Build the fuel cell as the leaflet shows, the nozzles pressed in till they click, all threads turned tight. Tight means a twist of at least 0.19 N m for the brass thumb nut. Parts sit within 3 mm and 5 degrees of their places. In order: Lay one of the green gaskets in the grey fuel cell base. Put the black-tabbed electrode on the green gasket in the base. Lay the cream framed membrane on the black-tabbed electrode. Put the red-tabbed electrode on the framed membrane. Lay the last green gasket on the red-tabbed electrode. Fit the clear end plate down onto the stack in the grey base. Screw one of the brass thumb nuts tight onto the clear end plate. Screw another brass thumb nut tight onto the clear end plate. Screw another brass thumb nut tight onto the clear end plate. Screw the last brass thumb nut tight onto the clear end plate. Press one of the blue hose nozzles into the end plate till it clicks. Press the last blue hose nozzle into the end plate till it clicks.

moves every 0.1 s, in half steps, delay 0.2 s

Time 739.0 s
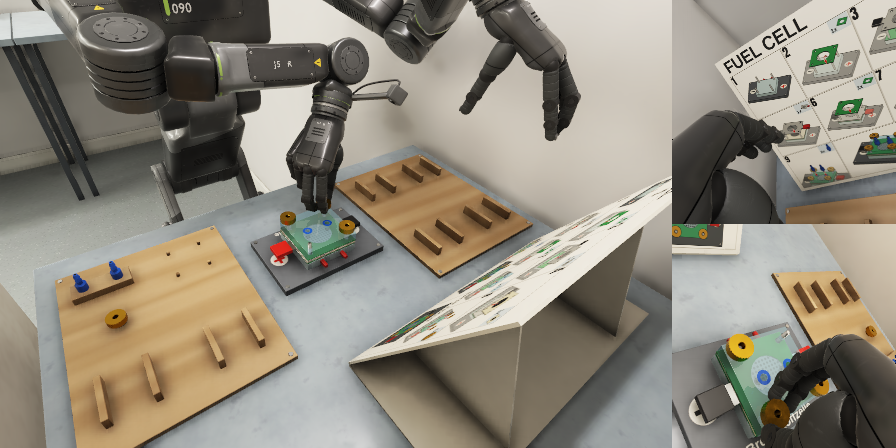C540 R495595382500600500462500408017t516530625i524563625m506561625r490543556l478542551e432539377 L559552373500600500420500560096t515512623i521394624m504394625r487393622l472395602e538543456

R498496499499438497500t500499500i501500500m500501500e471456464
R497496501500404500500t500499500i501501500
R496498499500386500500t500499500i500502500m500502500
R497498501498380499500t499498500i500503500m500502500
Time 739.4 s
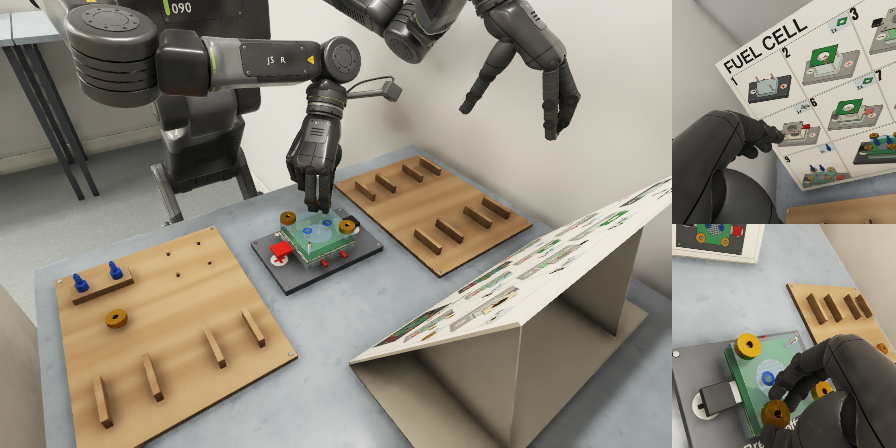C540 R495595382501600500481500402019t516529625i524564625m506562626r490543556l478542551e429534373 L559552373500600500420500560096t515512623i521394624m504394625r487393622l472395602e538543456

R497498501499378497500t499496500i500504500m500505500r500499501l500500501
R496496502498378499500t499497499i500502500r500498504l500498504e409466456
R496496502500382500500t499499499l500499503
R499498502500386500500r500499506l501498505e444454476
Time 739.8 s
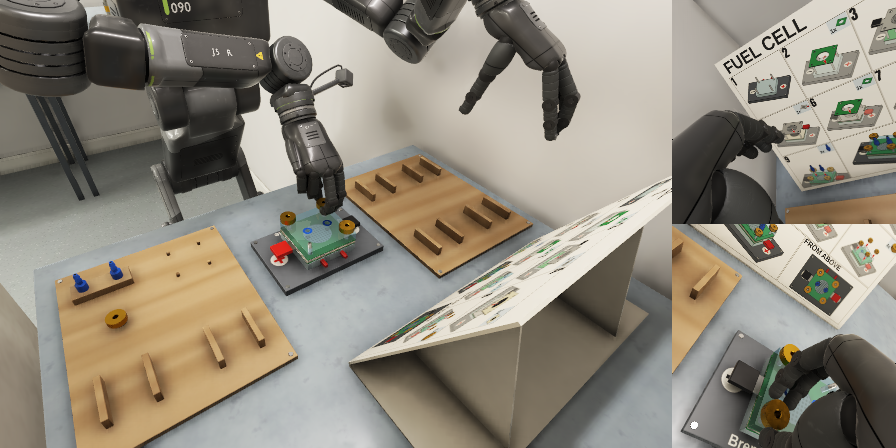C540 R495595382500600500558500419025t516526625i524567625m506565626r490543556l478542551e414528362 L558552373500600500420500560096t515512623i521394624m504394625r487393622l472395602e538543456

R500498500501406498500l501500503
R500496500502428497500r500500504l500500503
R499496502501442498500l500500502e504458501
R498496499501446498500r500500502
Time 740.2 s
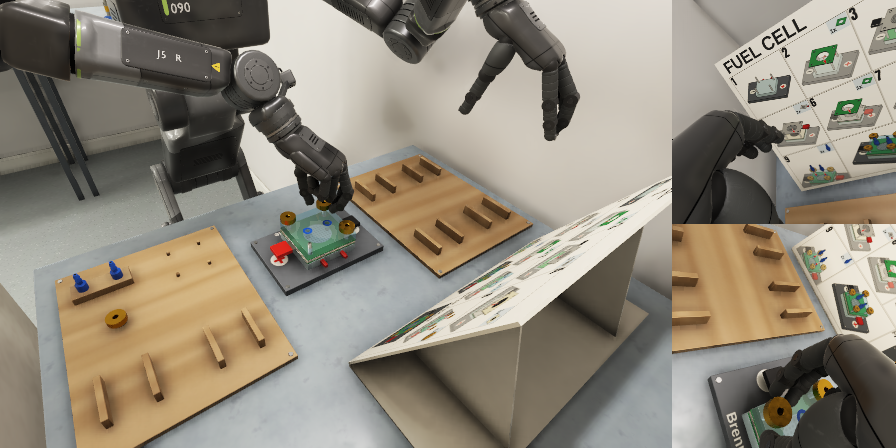C540 R495595382499600499598500482028t515525624i524568625m506568626r490541562l478540556e402520357 L558552373500600500420500560096t515512623i521394624m504394625r487393622l472395602e538543456

R501496498498446499500l501500501
R501498498498446499500l501500501e494528498
R499498502500446500500r500499501e487570498
R496498502501446498500e487584501
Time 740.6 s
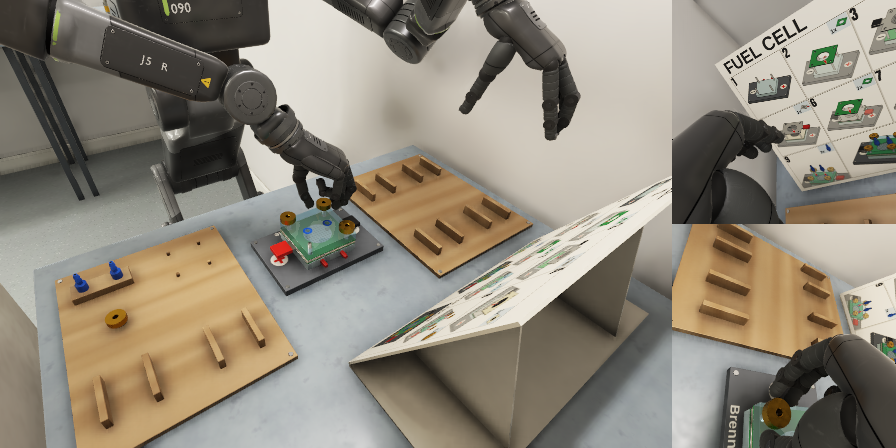C540 R495595382500600500598500521028t515525624i524568625m506568626r490541565l478540558e403513358 L558552373500600500420500560096t515512623i521394624m504394625r487393622l472395602e538543456

R496496502501442498500e499582509
R497500501498426499500e524588521
R497498501498406499500
R499500502498392499500
